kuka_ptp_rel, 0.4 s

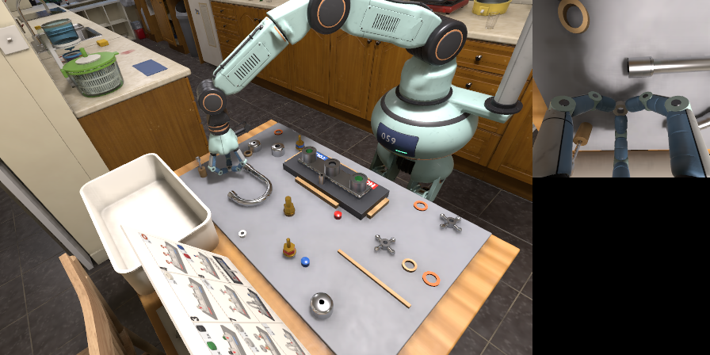R joints 23 58 61 3 56 -84, 597 -259 895, 1 0 -100, 51 86 1, 16, tips 0 -17 132, 14 7 132, -13 7 132. Torso joints 314. Base. Camera 896 406 1472, -41 -63 -66, -77 62 -12

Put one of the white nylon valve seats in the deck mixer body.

PTP_REL {A1 -2.42, A2 -14.35, A3 24.53, A4 -0.31, A5 -9.98, A6 1.76}
GRIP(0.8)
